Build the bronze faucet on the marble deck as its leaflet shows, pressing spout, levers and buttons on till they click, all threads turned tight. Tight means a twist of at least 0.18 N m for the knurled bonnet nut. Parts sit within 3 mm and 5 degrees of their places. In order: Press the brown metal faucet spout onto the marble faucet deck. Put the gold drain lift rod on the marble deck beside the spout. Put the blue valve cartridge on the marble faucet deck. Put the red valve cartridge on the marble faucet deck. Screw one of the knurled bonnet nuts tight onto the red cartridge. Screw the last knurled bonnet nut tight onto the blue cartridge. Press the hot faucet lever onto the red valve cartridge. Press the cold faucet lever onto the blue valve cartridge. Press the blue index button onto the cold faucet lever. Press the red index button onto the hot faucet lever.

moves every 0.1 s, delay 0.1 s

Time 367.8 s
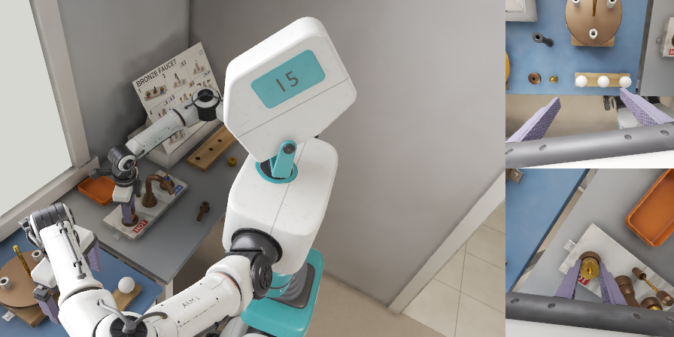C544 R435760446500600500506500600036e489671493 L430716354500600500532500595128e476637296

R500500500500552500500e500495499
R500500500500553500500
R500500501500553500500
R500500501500553500500
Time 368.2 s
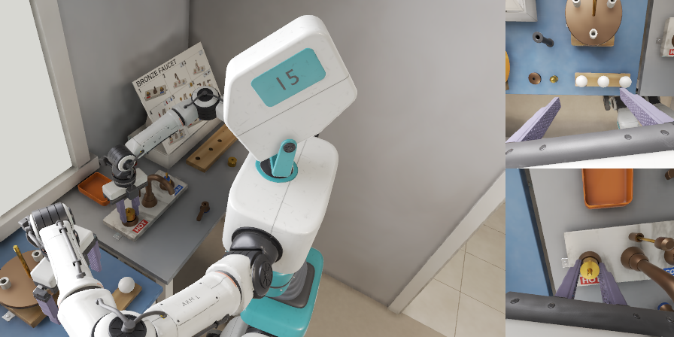C544 R435760446500600500575500566036e489669492 L430716354500600500532500595128e476636296

R500500501500553500500
R500500501500553500500e500495499
R500500501500553500500
R501500501500553500500
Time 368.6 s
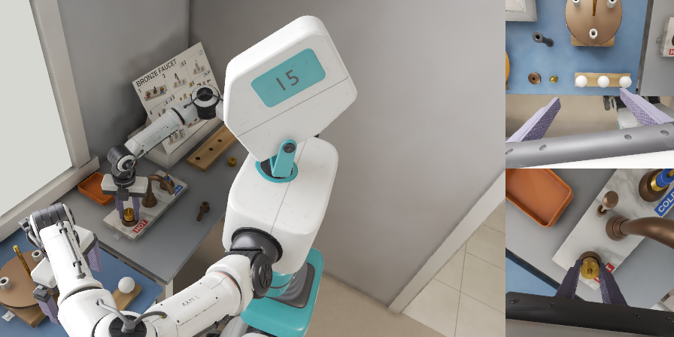C544 R434760446500600500600500493036e489668492 L430716354500600500532500595128e476637296

R501500501500553500500
R501500501500553500500e499492497
R501500501500554500500
R501500501500554500500
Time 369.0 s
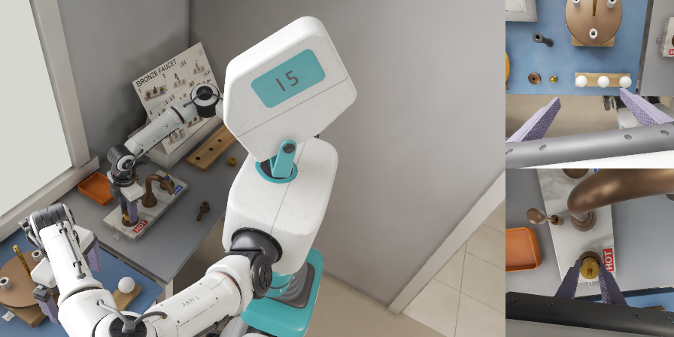C544 R434760446500600500564500423036e489666491 L430716354500600500532500595128e476637296

R502500501500553500500
R502500501500553500500
R502500500500553500500
R502500500500553500500
